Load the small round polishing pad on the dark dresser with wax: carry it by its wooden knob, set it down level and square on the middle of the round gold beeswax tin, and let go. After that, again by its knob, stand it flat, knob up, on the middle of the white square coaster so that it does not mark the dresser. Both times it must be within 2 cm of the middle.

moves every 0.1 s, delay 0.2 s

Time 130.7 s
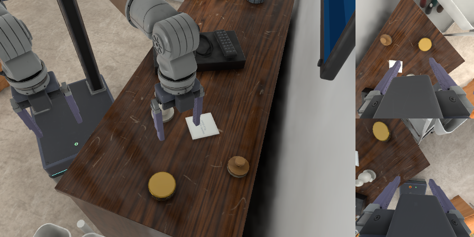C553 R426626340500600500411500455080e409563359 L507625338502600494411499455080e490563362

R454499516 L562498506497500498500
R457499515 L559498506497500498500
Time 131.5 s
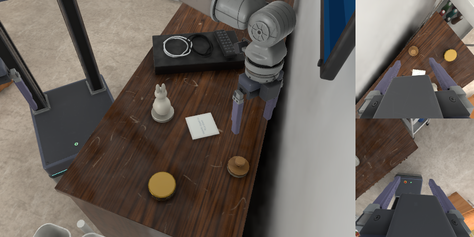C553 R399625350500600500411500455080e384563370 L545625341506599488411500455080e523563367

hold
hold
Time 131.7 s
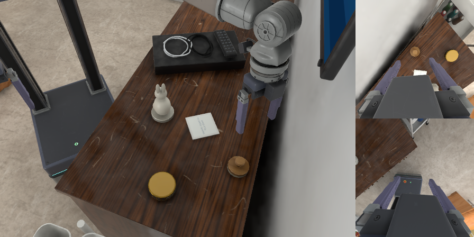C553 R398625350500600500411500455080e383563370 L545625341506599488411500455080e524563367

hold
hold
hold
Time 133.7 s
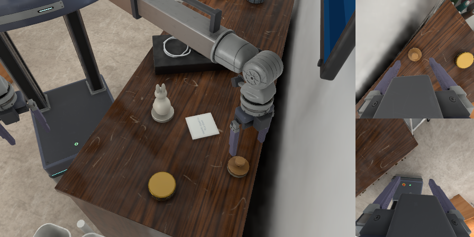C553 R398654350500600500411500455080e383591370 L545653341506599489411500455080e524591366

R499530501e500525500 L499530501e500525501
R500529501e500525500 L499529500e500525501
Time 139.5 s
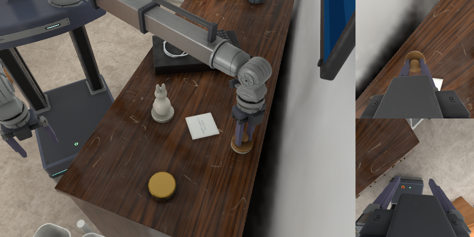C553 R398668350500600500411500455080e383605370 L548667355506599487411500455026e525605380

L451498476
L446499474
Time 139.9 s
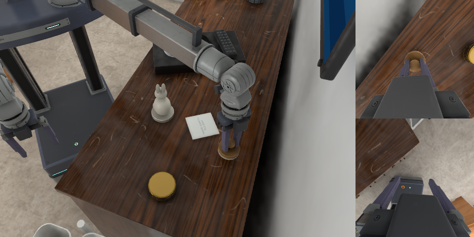C553 R398668350500600500411500455080e383605370 L530667347507599487411500455026e509605373

L446498473
L445498473500500501500
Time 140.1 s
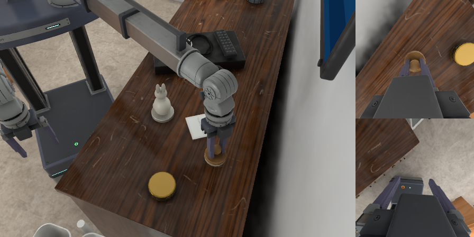C553 R398668350500600500411500455080e383605370 L522668343507599487411500455026e500605369

L446498474
L450498475
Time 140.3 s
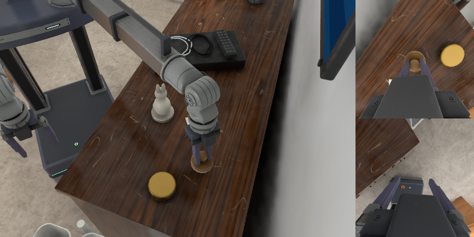C553 R398668350500600500411500455080e383605370 L509668336507599487411500455026e490605364

L455498478
L465498483
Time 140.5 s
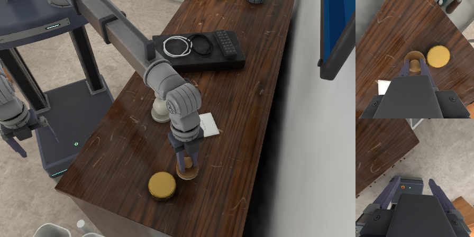C553 R398668350500600500411500455080e383605370 L499668331506599487411500455026e482605360

L474498488
L485498493
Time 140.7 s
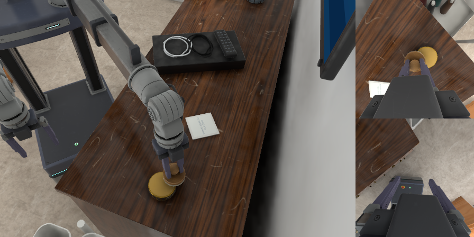C553 R398668350500600500411500455080e383605370 L493668328506599487411500455026e475605357

hold
hold
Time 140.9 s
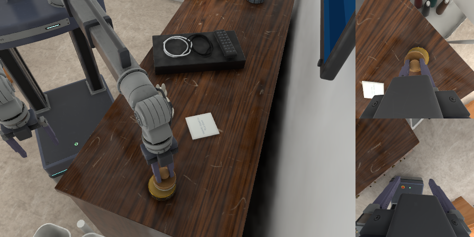C553 R398668350500600500411500455080e383605370 L489668326506599487411500455026e472605356

hold
L500499501
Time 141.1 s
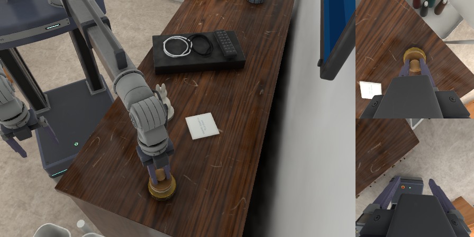C553 R398668350500600500411500455080e383605370 L488668325506599487411500455026e472605355

R499503500e500504500 L500503501e500504499
R499508500e500510500 L500508501e500510499
R500512501e500513500 L500512500e499513499
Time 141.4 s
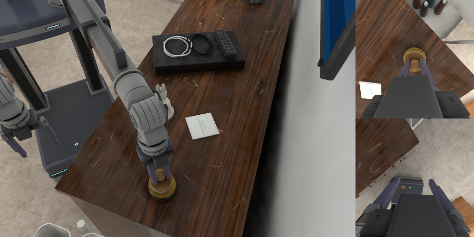C553 R398668350500600500411500455080e383606370 L488668326506599487411500455026e472606355

R500509501e500510501 L500508500e499510499
R500503501
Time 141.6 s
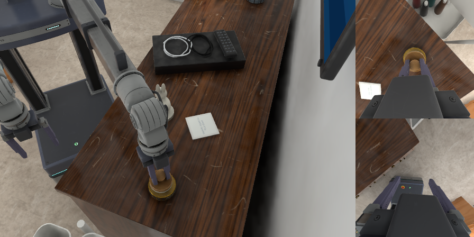C553 R398670350500600500411500455080e383608370 L488670326506599487411500455026e472608355

hold
hold
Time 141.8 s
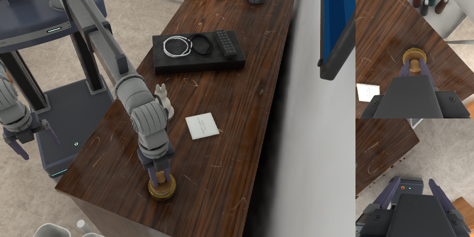C553 R398672350500600500411500455080e383609370 L488671325506599487411500455026e472609355

L500499500
hold
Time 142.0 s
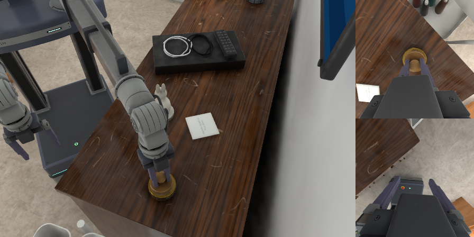C553 R398672350500600500411500455080e383609370 L488671325506599487411500455026e472609355

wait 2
L500499500500500500540
L500499500500500500540
L500499500500500500540
L500499500500500500540
L500499500500500500540
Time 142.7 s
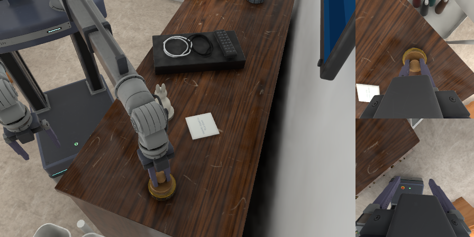C553 R398672350500600500411500455080e383609370 L488671325506599487411500455031e472609355

L500499501500500500535
hold
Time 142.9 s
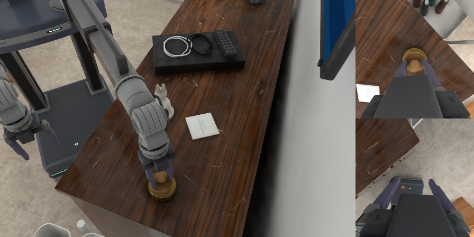C553 R398672350500600500411500455080e383609370 L488671325506599487411500455054e472609355

L499499501
hold
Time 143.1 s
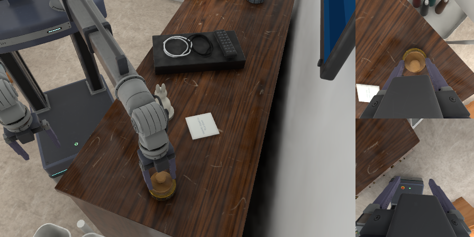C553 R398672350500600500411500455080e383609370 L488671325506599488411500455072e472609355

hold
hold
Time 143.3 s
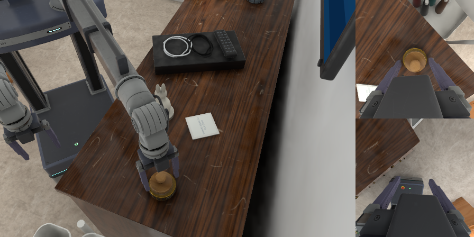C553 R398672350500600500411500455080e383609370 L488671326506599488411500455080e472609355

L500499500
hold
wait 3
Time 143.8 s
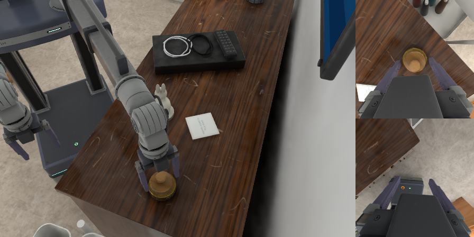C553 R398672350500600500411500455080e383609370 L488671326506599488411500455080e472609355

L499499501
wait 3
L500499501500500500460
L500499501500500500460
L500499501500500500460
hold
hold
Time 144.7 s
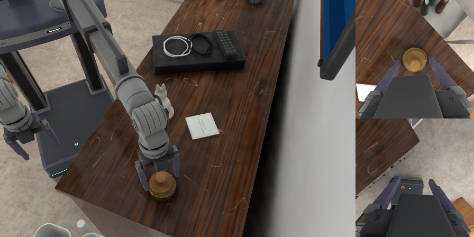C553 R398672350500600500411500455080e383609370 L488671326506599488411500455078e472609355

L499499500500500500460
L499499500500500500460
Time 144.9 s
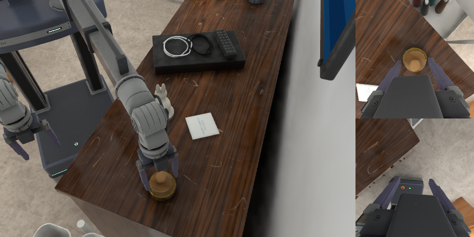C553 R398672350500600500411500455080e383609370 L488671326506599488411500455064e472609355

L499499500500500500460
L500499500500500500460
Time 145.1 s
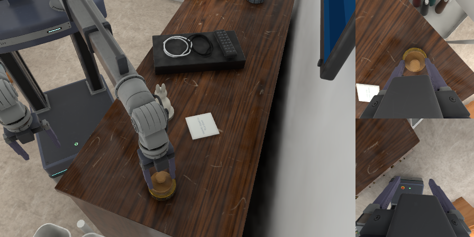C553 R398672350500600500411500455080e383609370 L488671326506599488411500455042e472609355

L500499500500500500463
hold
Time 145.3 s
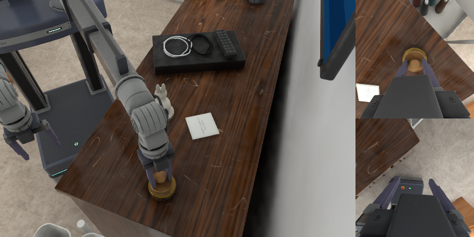C553 R398672350500600500411500455080e383609370 L488671326506599488411500455028e472609355

hold
hold
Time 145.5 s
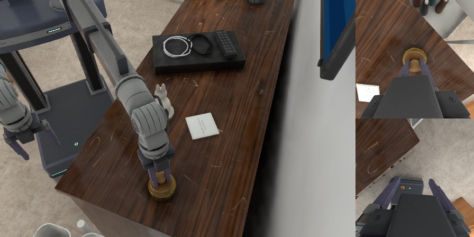C553 R398672350500600500411500455080e383609370 L488671325506599488411500455026e472609355

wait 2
L500498501
R500495500e500496500 L500495501e499496501
R500490500e500491500 L500489501e499491501
R500486500e500487500 L499486500e499487500
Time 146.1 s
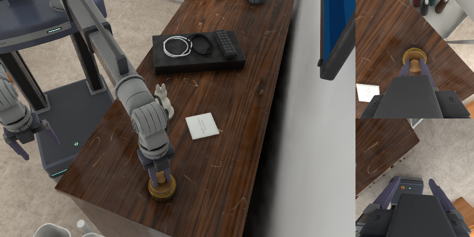C553 R398672350500600500411500455080e383609370 L488671326506599488411500455026e472609355

R499490501e499491500 L499489500e499491500
hold
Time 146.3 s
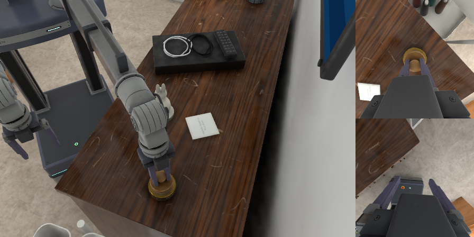C553 R398669350500600500411500455080e383606370 L488668326506599488411500455026e472606355

hold
hold
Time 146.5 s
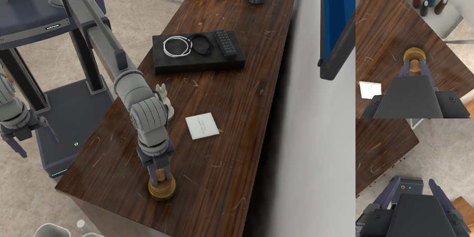C553 R398668350500600500411500455080e383605370 L488668325506599488411500455026e472605355

R500499500
hold
L502498504
L507498513
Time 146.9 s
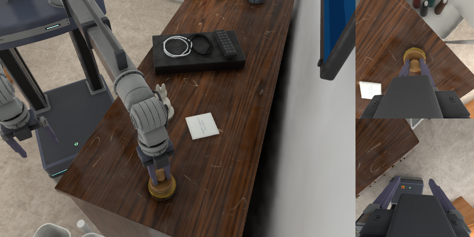C553 R398668350500600500411500455080e383606370 L488668325506599488411500455026e472606355

L514498525
L521498538
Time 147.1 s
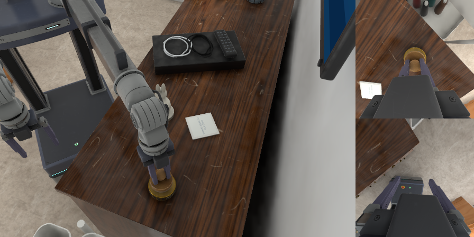C553 R398668350500600500411500455080e383606370 L489668327506599488411500455026e473606357

L526498546
L528498550500500499500
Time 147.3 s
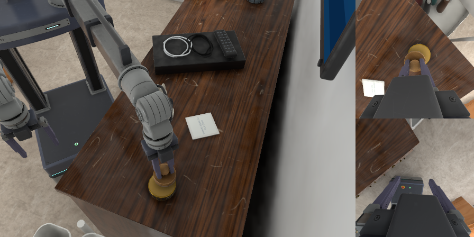C553 R398668350500600500411500455080e383606370 L494668336506599487411499455026e476606363

L528498550
L529498550
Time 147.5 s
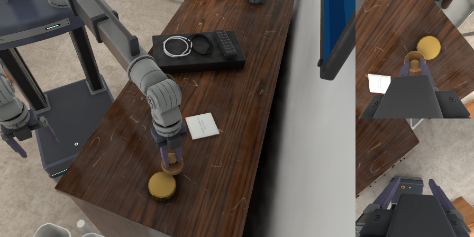C553 R398668350500600500411500455080e383606370 L500668346506599487411500455026e480606372

L529499550
L528499550
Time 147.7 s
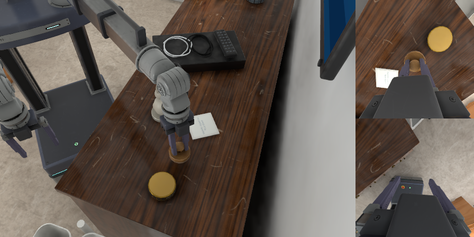C553 R398668350500600500411500455080e383606370 L506668355507599487411500455026e484606381

L527499549
L526498545
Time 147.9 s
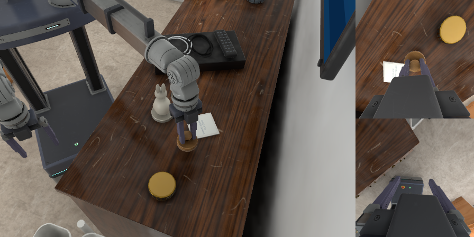C553 R398668350500600500411500455080e383606370 L510668363506599487411500455026e489606389

L523498539
L517499531
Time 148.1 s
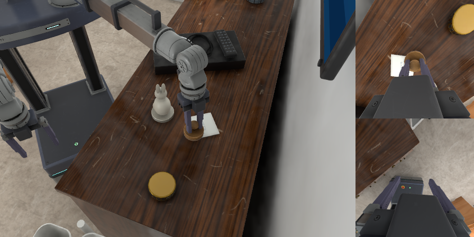C553 R398668350500600500411500455080e383606370 L516668373506599487411500455026e493606398

L512499522
L506498512
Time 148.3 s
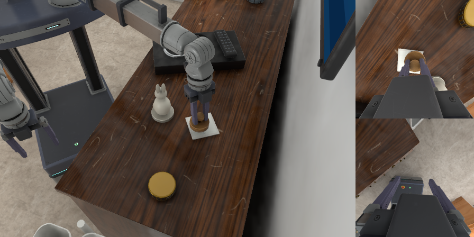C553 R398668350500600500411500455080e383606370 L519668379506599487411500455026e496606403

hold
hold
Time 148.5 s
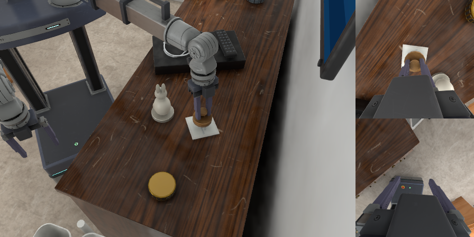C553 R398668350500600500411500455080e383606370 L520668381506599487411500455026e497606406

hold
R499500500 L499500500
R499506500e500507500 L499505500e500507500
R499514500e500515500 L500514500e500515500
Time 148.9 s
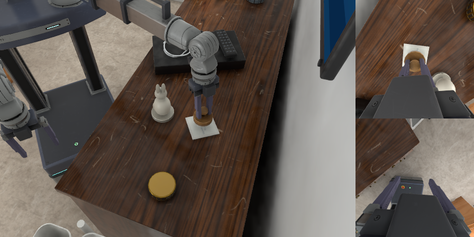C553 R398668350500600500411500455080e383606370 L520668381507599487411500455026e497606406

R500521501e500522501 L500521500e500522500
R500522501e500523501 L500522500e500523500
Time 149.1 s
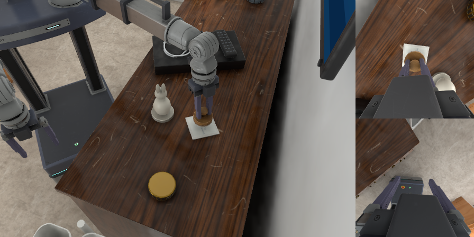C553 R398671350500600500411500455080e383608370 L520670381507599488411500455026e497608406

R500516500e500517500 L499516500e500517500
R499507500
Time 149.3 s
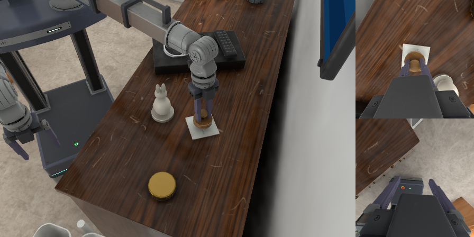C553 R398674350500600500411500455080e383613370 L520674381507599488411500455026e497613406

hold
hold
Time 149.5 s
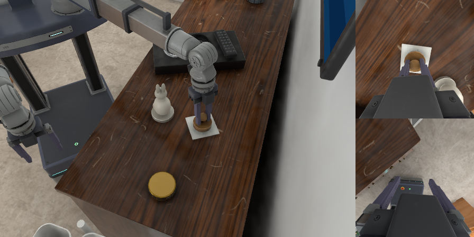C553 R398677350500600500411500455080e383615370 L520677381507599487411500455026e497615406

hold
L500499500500500500540
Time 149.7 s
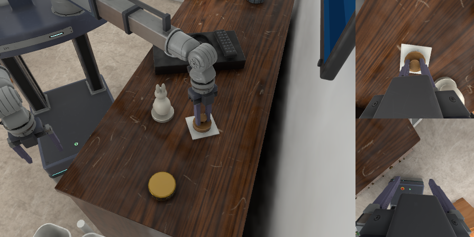C553 R398677350500600500411500455080e383615370 L520677381507599488411500455026e497615406

L500499500500500500540
L500499500500500500540
L499499501500500500540
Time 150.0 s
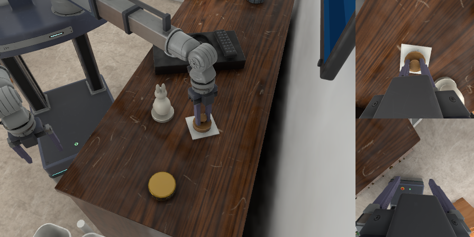C553 R398677350500600500411500455080e383615370 L520677381507599488411500455026e498615405

L499499501500500500540
L499499501500500500540
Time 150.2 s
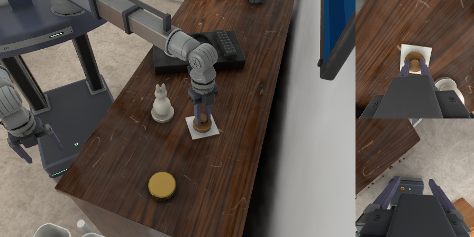C553 R398677350500600500411500455080e383615370 L520677381506599488411500455035e498615405

L500499500500500500536
hold
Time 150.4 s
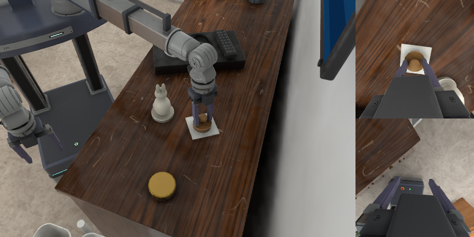C553 R398677350500600500411500455080e383615370 L520677381506599488411500455048e497615406

hold
hold
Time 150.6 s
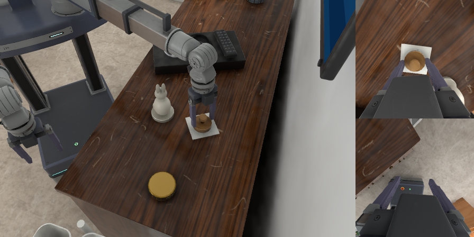C553 R398677350500600500411500455080e383615370 L520677381506599488411500455071e498615405

hold
hold
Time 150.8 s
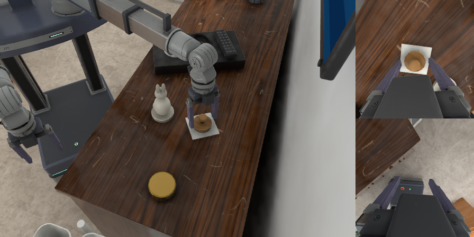C553 R398677350500600500411500455080e383615370 L520677381506599488411500455080e498615405

R500499500
R500495500e500496500 L499495500e499496501
R500488500e500489500 L499488500e499489501
R499480500e500481500 L499479500e499481501
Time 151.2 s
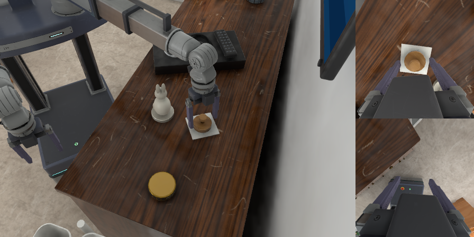C553 R398677350500600500411500455080e383614370 L520677381506599488411500455080e498614405

R499473500e500477500 L500473500e499477502
R499468500e500475500 L500468500e498475503
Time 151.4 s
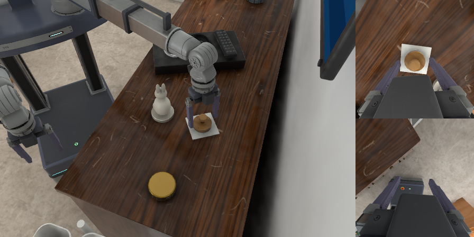C553 R398675350500600500411500455080e383611370 L520674381506599488411500455080e497611405

R500467500e500475500 L500466500e498475503
R500468501e500475500 L499468501e498475502
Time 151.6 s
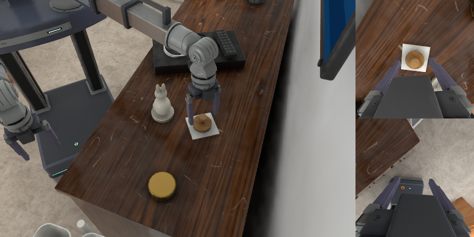C553 R398670350500600500411500455080e383606370 L520669381506599488411500455080e497606406

R499468501e500475501 L499467501e499475502
R499467500e499475501 L499467501e499475501
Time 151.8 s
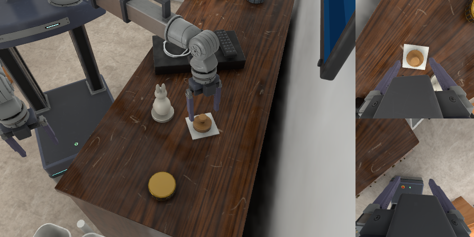C553 R398665350500600500411500455080e383601370 L520664381507599487411500455080e497601406

R499467500e500475500 L500467500e499475501
R500468500e500475500 L500468500e499475500
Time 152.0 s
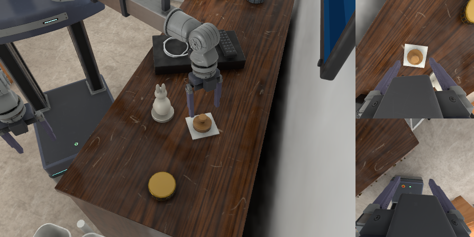C553 R398659350500600500411500455080e383596370 L520658381507599487411500455080e497596406

R500468500e500475500 L500468500e499475500
R500468500e500476500 L499468500e499476501
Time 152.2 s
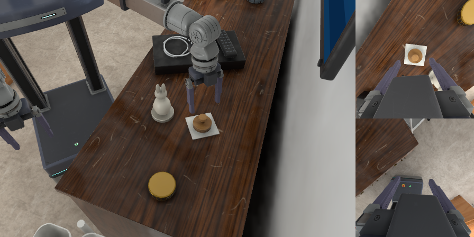C553 R398655350500600500411500455080e383591370 L520654381507599487411500455080e497591406

R499471500e500475500 L499471500e499475500
R499476501e499477501 L499476500e500477499
